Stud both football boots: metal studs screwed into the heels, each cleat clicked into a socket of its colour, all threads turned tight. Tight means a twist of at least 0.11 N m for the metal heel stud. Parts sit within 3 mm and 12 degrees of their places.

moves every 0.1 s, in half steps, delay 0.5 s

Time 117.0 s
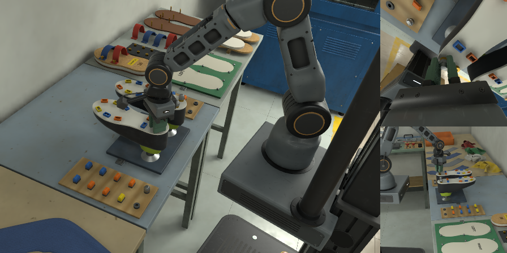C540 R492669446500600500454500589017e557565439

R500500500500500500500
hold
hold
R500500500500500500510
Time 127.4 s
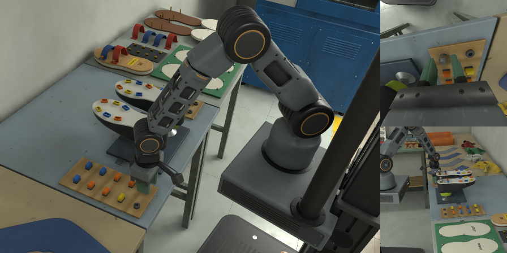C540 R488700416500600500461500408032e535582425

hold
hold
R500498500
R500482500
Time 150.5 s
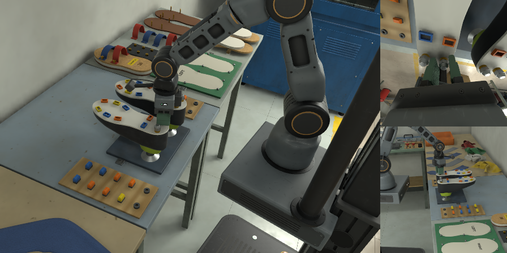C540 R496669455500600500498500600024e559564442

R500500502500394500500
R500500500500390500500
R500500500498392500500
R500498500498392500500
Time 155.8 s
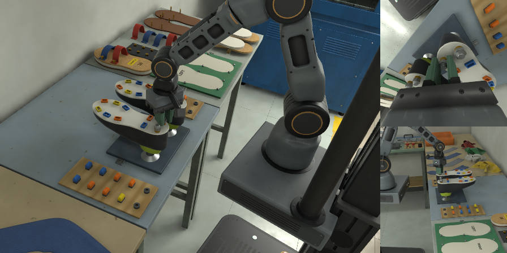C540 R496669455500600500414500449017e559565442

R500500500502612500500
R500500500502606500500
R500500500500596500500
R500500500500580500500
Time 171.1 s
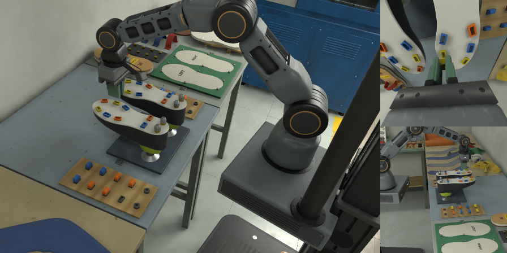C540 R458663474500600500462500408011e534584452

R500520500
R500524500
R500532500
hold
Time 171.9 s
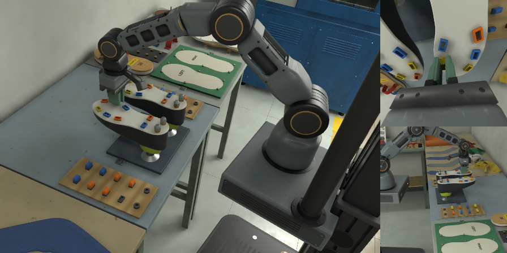C540 R458669474499600500461500408011e533585452

R500496500
hold
hold
hold
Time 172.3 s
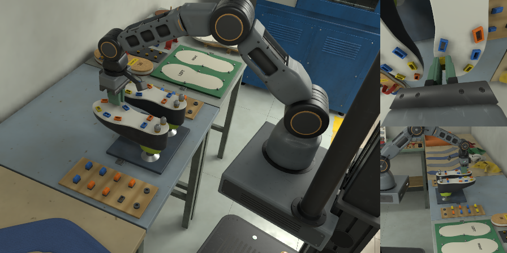C540 R458669474499600500461500408011e533586452

R500496500500500500515
hold
hold
hold
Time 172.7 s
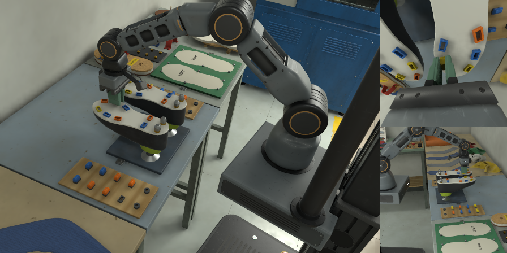C540 R458669474499600500461500408011e533586452

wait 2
R500492500
R502476500
R506456490500508500500
R510438473500522498500
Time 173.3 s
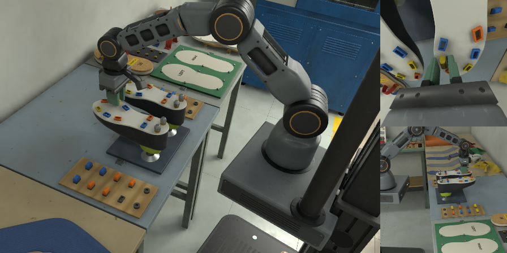C540 R458669474499600500461500408025e533585452

R518436446501538498500
R528452419502552500500
R535474401500562500500
R538498396500568500500
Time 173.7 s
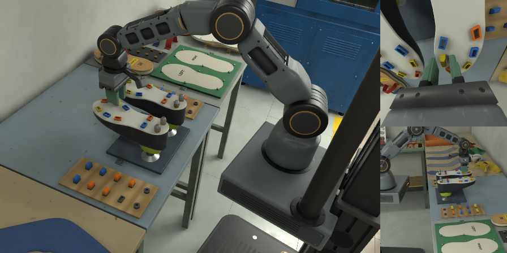C540 R458666474499600500461500408026e534584452

R537522398500572500500
R534542403500574500500
R532560412500574500500
R528574423500572500500
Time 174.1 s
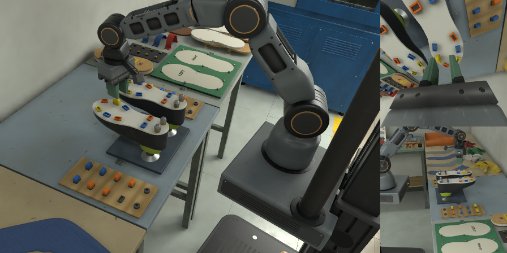C540 R461655465500600501442500419026e541576446

R524586437500570500500
R519596450500564500500
R514600464500554500500
R509598477498542500500
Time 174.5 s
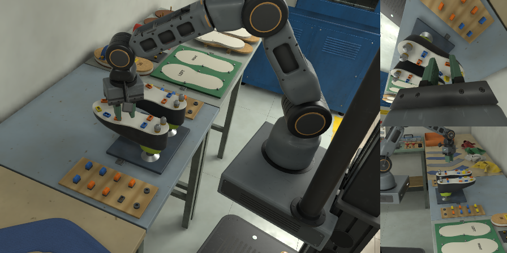C540 R470658440500600501406500466026e546571437

R505582488498528500500
R503556495
R500532498
R500516500
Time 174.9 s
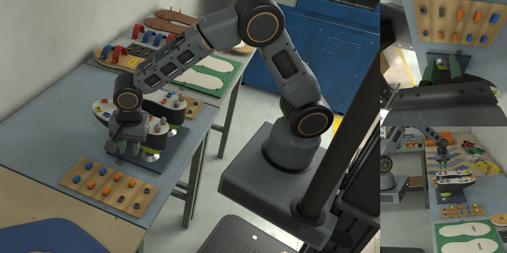C540 R475677425500600501402500518026e541575431

hold
hold
hold
hold
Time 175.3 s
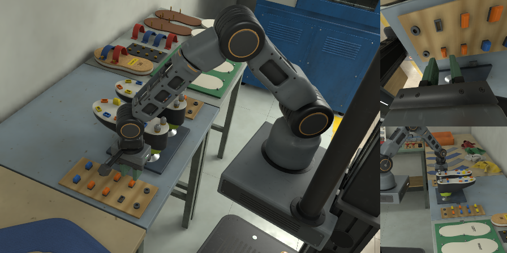C540 R476695421500600500408500539026e533583428

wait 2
R499512502
R499526502
R499530502
R500526500
R500520500
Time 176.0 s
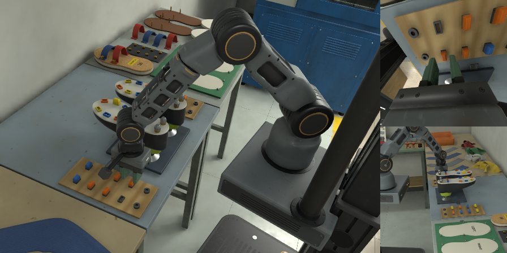C540 R476697421500600500408500539026e532584428

R500512500500500500474
hold
hold
hold
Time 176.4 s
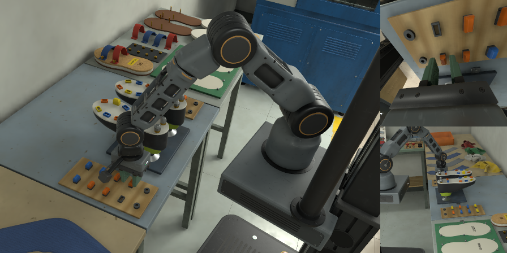C540 R476701421500600500408500539026e530587428

R500502500
hold
hold
hold
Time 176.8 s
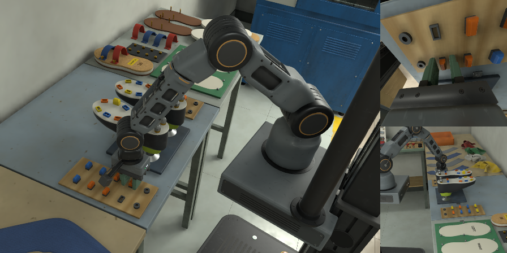C540 R476704421500600500408500539026e529589428

R500496500
R500480500
R500460502
R501428504
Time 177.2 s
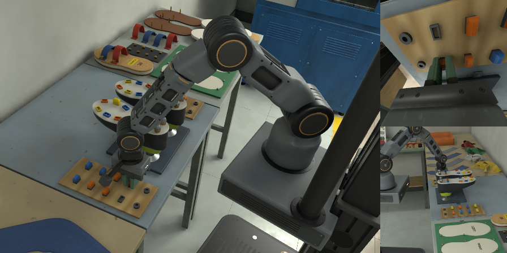C540 R476704421500600500408500539011e529589428

R502402508
R505388519
R508384531
R512388549
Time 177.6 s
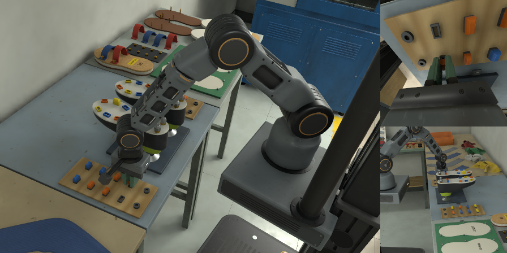C540 R476701421500600500408500539011e529588428

R516398566
R519418586
R525440601
R526474605
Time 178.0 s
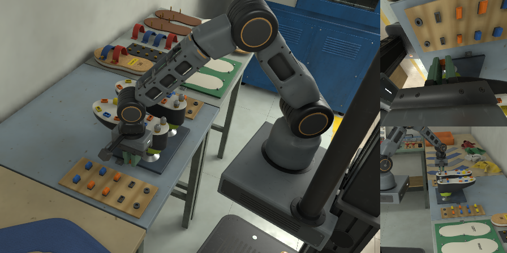C540 R477679425500600500408500539011e540577430

R523506595
R514526567
R508530531
R503522512
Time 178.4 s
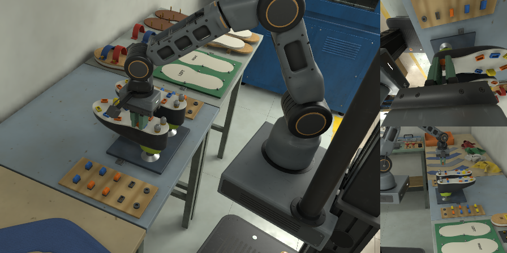C540 R481659441500600500408500539011e553567436

hold
R500504502
hold
hold
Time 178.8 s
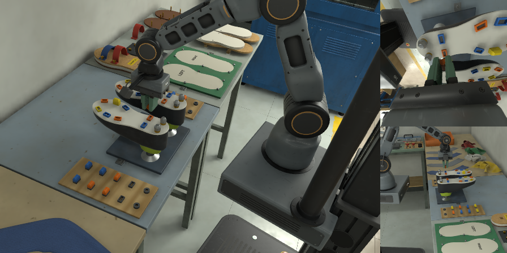C540 R485659457500600500408500539011e556566443

hold
hold
R500512500
R500522500
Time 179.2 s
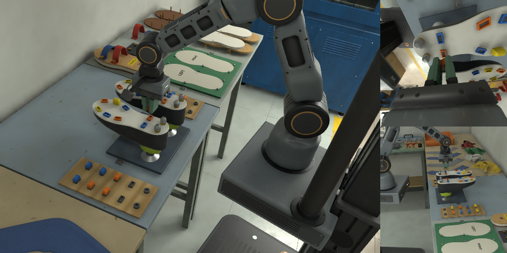C540 R486662459500600500408500539011e555566443

R498524500
R500520500
R500518500
R500516500
R500516500
R500518500
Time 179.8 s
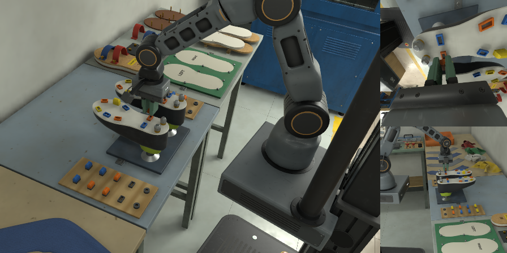C540 R486665459500600500408500539011e554567444

R500524500
R500532500
R500534500
R500530500
